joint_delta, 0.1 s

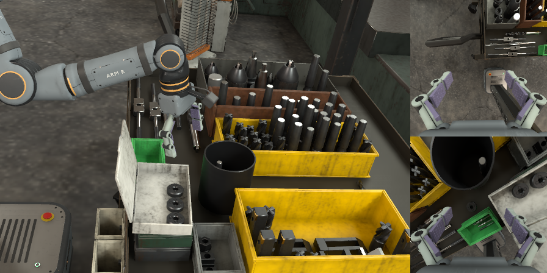R joints 21 20 90 18 -98 -143, 566 -342 146, 24 -5 -97, -59 -80 -10, 106. L joints 19 114 124 113 -76 -149, 419 334 460, 30 -5 -95, -2 -100 4, 106. Torso joints 793. Camera 424 -1257 793, 17 81 -56, 99 -12 12

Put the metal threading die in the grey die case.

R503428488419507350500 L500499500500500500500
